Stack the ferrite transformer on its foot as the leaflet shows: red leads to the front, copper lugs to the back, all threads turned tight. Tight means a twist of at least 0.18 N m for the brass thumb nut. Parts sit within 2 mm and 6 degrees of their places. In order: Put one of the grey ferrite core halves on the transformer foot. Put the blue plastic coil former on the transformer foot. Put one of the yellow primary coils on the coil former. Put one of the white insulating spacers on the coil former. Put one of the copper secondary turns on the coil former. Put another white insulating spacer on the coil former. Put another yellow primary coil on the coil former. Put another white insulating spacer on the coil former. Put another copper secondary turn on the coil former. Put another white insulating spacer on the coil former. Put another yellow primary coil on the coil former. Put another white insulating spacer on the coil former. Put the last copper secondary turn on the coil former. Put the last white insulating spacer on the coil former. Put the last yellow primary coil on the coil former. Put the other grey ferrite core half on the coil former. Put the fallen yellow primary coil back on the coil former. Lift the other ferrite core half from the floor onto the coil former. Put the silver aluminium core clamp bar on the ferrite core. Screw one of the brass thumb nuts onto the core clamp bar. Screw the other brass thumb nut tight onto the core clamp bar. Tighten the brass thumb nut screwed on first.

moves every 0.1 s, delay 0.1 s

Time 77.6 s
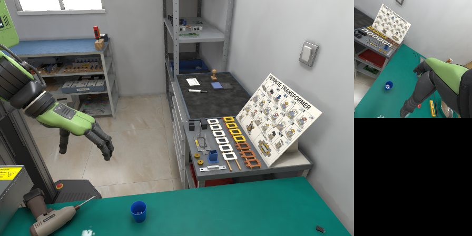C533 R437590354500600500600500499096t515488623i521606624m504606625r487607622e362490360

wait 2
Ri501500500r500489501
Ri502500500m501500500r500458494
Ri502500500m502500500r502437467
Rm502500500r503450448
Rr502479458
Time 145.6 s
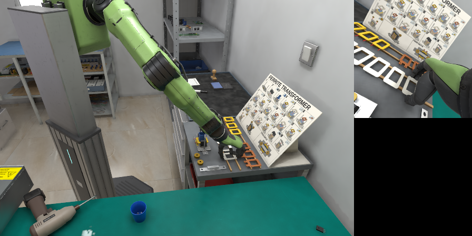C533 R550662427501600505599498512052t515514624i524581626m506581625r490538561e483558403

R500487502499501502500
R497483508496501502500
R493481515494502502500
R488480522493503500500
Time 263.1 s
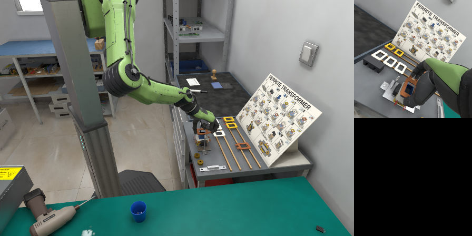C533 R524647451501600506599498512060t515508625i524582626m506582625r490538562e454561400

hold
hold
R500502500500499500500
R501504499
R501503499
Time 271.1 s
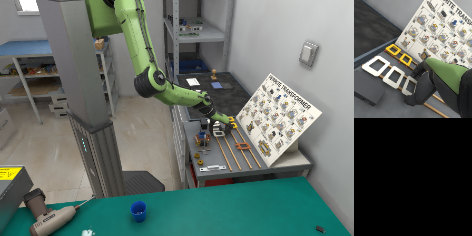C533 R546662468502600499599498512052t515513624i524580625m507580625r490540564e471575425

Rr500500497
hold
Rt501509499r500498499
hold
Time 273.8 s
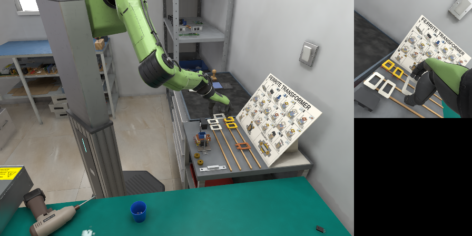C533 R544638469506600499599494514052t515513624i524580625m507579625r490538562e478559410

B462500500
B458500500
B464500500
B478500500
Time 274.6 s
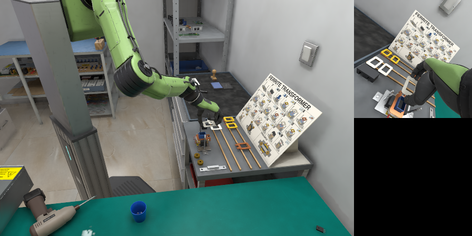C533 R530638452506600498599494511052t515513624i524580625m507579625r490538562e461559394

B500500476
R498499498
hold
R502501504
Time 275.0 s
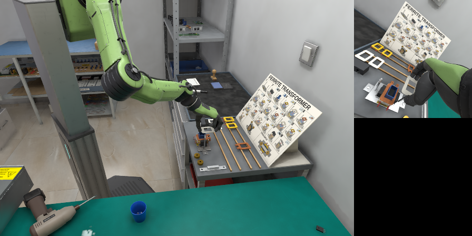C533 R527638442507600498600494505052t515513624i524580625m507579625r490538562e457559391

hold
hold
hold
R495501506500499501500
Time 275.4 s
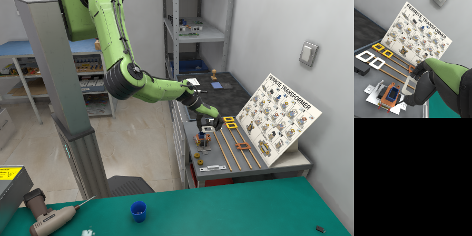C533 R528638444506600498600494505052t515513624i524580625m507579625r490538562e457559391

R492505514499498501500
R489512519499496502500
R488517519498495502500
R492517511499496502500
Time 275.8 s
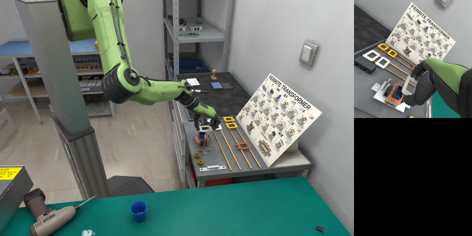C533 R524642450504600497599496510052t515513624i524580625m507579625r490538562e452568397

R497513504500498501500
R499509500
R500505500
hold
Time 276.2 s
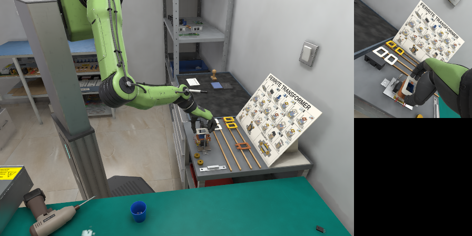C533 R523647451502600497599498513052t515513624i524580625m507579625r490538562e450571400

hold
hold
R500501499501500500500
R500503497503500499500
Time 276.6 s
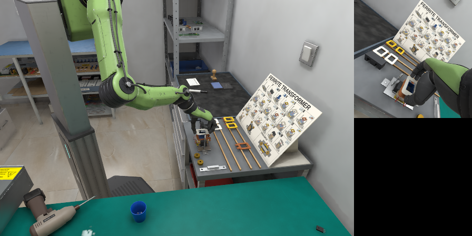C533 R523647451503600497599498512052t515513624i524580625m507579625r490538562e450571399

R500503497
R500502499
R500501501500500500500
R500502501
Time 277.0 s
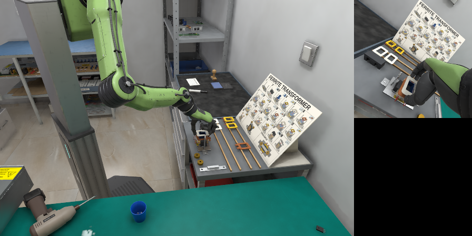C533 R523648450503600499599497513052t515513624i524580625m507579625r490538562e449570399

R500504501
R500506500
R500508500
R500509500500500500500
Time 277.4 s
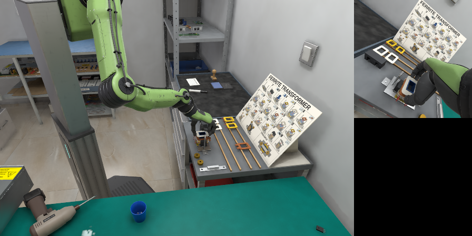C533 R523650451503600499599497513052t515513624i524580625m507579625r490538562e449572401

R500506500
hold
R500501500500500500500
hold
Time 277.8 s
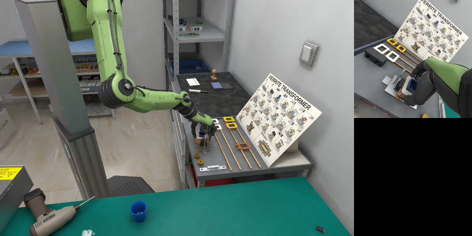C533 R523652451503600500599498513052t515513624i524580625m507579625r490538562e448573401

hold
R499500500t500507500i500497500m500496500r500499501
Rt500502500i500499500m500499500r500500501
Rt500499500i500501500m500501500r500501500
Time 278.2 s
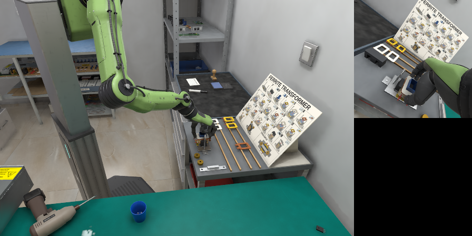C533 R523652451503600500599498513052t515512624i524580625m507580625r490537562e448573401

Rt500498500i500502500m500502500r500501499
Rt500497500i500504500m500503500
Rt500496500i500505500m500505500
Rm500506500r500501502
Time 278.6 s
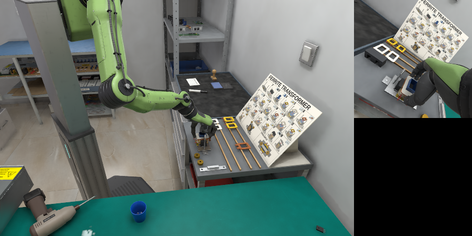C533 R523652451502600500599498513058t515510624i524583625m507582625r490538562e448573401

Rm499506500r500501503
R500499500r500501504
R500493500
R500484501500501499500m500499500r500501501
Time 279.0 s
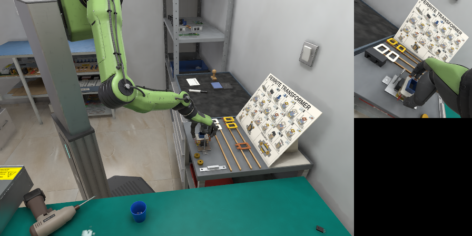C533 R523652451502600500599498513065t515507624i524586625m506588625r490539565e449572401

R503473503499501498500
R507468507498501498500r500501500
R519479517498502497500m500499500
R531494526498503498500
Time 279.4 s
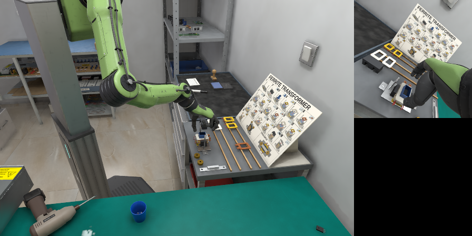C533 R525640453505600498599495511065t515507624i524586625m506587625r490540565e453570399

R536507531497502499500
R538513531498501500500
R538516529499500501500
R537515529
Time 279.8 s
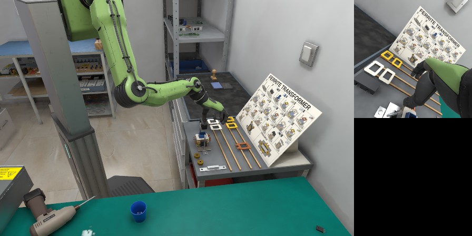C533 R541644466506600495599495509064t515507624i524586625m506587625r490540566e460582421

R537515529500499501500
R536515528500498501500
R533514525500498501500
R529512521500498501500
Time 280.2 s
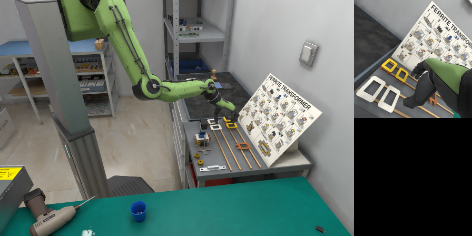C533 R556651478503600495599497511064t515507624i524586625m506587625r490540566e471585442

R520507514
R511503507
R505501502
R502501501500500500500
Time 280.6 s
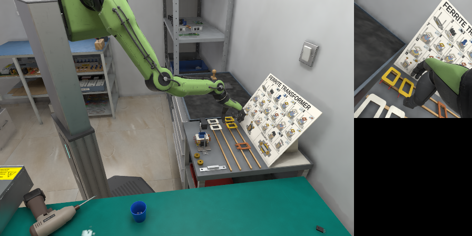C533 R564654484502600495599498513064t515507624i524586625m506587625r490540566e477583450

hold
hold
hold
hold
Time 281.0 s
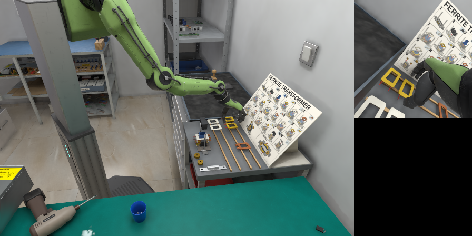C533 R564655484502600495599499513064t515507624i524586625m506587625r490540566e477583450

R501504500t500503500i500499500m500499500
R502509500501500499500t500508500i499497500m500497500r500500499
R502512500t500502500i500499500m500499500r500500501
R501512500501500500500t500506500i500496500m500497500r500500499
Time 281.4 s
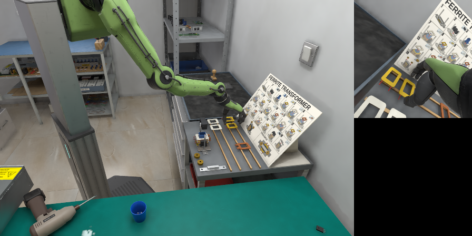C533 R565658484503600496599498513058t515512624i524584625m506585625r490540565e478582452

R500510500501500500500t500498500i500499500m500499500r500500501
R500508500501500500500
R500505500i500501500
hold
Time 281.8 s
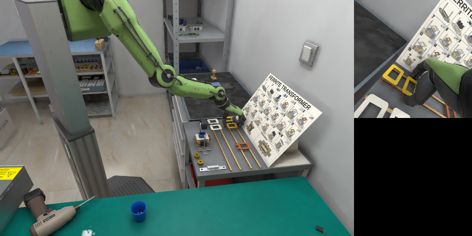C533 R565661484502600497599498513057t515511624i524582625m506584625r490540566e479582454

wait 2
Rt500505500i500495500m500495500
hold
Rt500505500i500495500m500495500
Rt500504500i500495500m500495500
